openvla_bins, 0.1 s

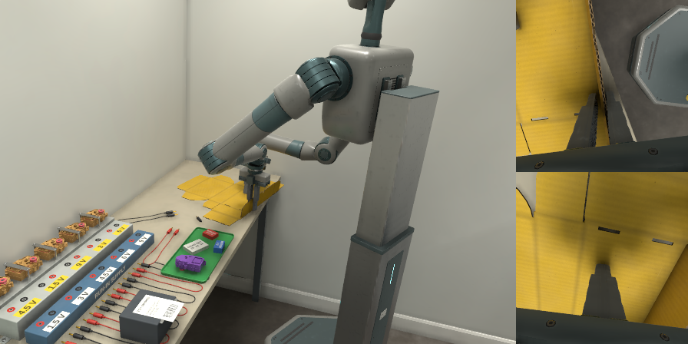R -55 90 2010, -20 96 19, 89 25 -37, 0. L -25 151 1854, -8 92 38, 87 25 -42, 14. Base. Camera 860, 7 -92 -38

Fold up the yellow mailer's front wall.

128 127 128 128 128 128 0 128 128 128 128 127 128 27 128 128 128
